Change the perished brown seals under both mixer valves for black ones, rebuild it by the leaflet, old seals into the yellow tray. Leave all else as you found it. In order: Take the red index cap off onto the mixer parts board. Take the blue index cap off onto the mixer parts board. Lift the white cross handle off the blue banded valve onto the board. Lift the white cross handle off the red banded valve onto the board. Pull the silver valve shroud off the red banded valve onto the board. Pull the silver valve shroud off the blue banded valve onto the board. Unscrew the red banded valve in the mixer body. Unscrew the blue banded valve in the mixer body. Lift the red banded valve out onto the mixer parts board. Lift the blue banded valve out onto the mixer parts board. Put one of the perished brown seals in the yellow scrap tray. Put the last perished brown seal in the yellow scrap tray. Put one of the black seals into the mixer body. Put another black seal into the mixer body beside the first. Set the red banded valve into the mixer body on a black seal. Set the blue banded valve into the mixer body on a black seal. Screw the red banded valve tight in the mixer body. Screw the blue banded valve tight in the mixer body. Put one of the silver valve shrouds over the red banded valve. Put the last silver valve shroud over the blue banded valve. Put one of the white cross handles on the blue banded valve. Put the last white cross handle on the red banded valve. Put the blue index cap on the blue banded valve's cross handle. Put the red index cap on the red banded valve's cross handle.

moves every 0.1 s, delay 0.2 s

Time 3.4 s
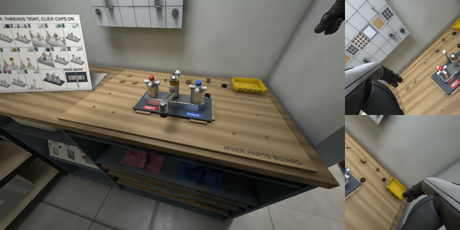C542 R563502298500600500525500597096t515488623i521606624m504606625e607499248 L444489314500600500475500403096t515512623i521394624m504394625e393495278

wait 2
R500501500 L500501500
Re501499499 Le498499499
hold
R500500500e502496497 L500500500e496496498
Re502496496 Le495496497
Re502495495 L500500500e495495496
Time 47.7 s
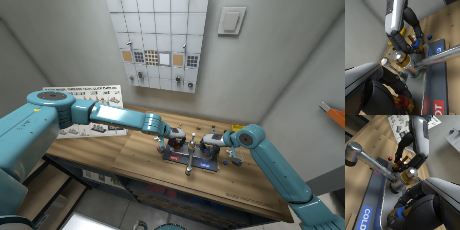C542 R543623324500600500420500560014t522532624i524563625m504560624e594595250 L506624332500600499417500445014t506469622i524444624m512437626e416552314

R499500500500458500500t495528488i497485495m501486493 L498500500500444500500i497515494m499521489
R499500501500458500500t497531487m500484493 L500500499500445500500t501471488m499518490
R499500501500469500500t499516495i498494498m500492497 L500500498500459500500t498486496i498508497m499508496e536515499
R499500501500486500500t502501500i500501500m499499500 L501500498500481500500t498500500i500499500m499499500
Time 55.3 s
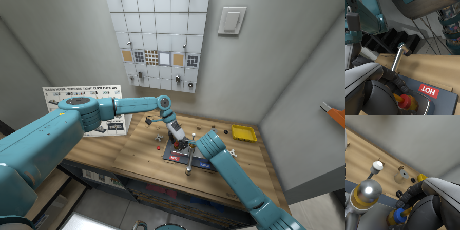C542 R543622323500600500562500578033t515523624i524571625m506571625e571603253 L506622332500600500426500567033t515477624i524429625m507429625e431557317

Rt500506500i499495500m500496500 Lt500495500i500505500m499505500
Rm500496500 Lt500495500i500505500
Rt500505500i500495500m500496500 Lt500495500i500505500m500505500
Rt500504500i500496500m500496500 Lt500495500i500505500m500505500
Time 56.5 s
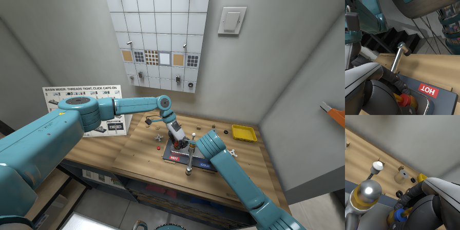C542 R543622323500600500563500578019t515529625i524563626m506563625e571603253 L506622333500600500426500567017t515470624i524438625m506437625e431557317

R500500500500472500500t501512497i498493498 L500500500500472500500
R500499500500456500500 L500500501500456500500t501486496m500507497
R500499500500458500500 L500500500500457500500t501485495i499506498e472483496
R500500500500464500500t501514496i499492497m500494498 L500500500500464500500t501484495i498507498m500508497
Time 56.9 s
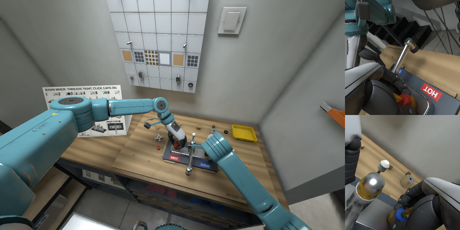C542 R543622323500600500540500592018t516530624i524563625m506563624e576603251 L506622333500600500411500545017t515470624i524439625m506437625e427556316

R500500500500467501500t500516495i499491497m500493498 L500500501500468500500t501482494i498508497m500509496e489479500
R500499500500469501500t500514496i499492497m500494498 L500500501500469499500e495480501
R500499501500470501500 L499500500499470499500
R500500501500471500500t501511497i498493498 L499500500499470500500i499508498m499509497
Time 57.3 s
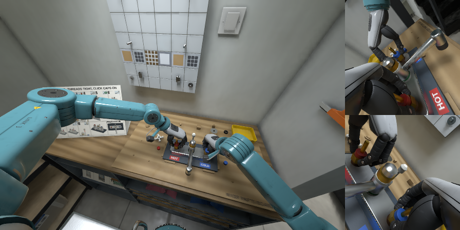C542 R543622323500600500493500600017t516531624i524562625m506563625e590599248 L506622333499600500400499499017t515470624i524439625m507437625e418549315

R500500500500470500500m500495498 L500500500500469500500
R500500500499463500500t501514496m500494498 L500500500500462500500
R500500500499454500500t500512496m500495498 L500500501500454500500
R500500500500449500500t500514496i499492498 L500500501500448500500e522525502
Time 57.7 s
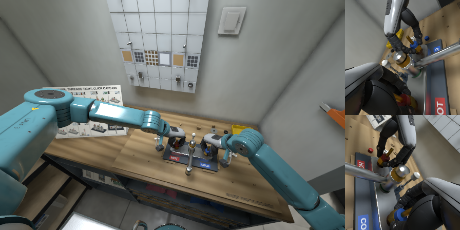C542 R543622323500600500450500587017t515530624i524562625m506563625e598594248 L506622332500600500410500457017t514469624i524439625m506436625e416549315

R500500500500446501500t501516495i499491497m499494498 L500500501500444500500
R500500500499444501500t501517495m499493498 L499500501500443500500e543522503
R500500500499444500500t501515495i498492497 L499500501500444501500t503484495
R499500500500460500500t500507498i499497499m500497499 L499500500500460501500t501493498i499503499m500504498
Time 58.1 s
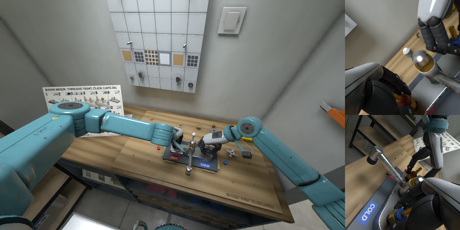C542 R543622323500600500403500522017t516531624i525562625m506563625e601585258 L506622332501600499472500404017t514469624i524439625m506436625e424560315

R499500500500482500500t500499500i500501500m501500500 L499500500500483501500t499500500i500499500m500499500
R499500499500512499500t499499500i500501500m501502500 L499500500500512501500t499501500m500498500e491493502
R500500499500538499500t499498500i500502500m501503500 L500500500500538500500t499501500i500498500m500498500
R500501499500552499500t499498500i500502500m500503500 L499500499500552500500t499501500i500498500m500497500e456479500
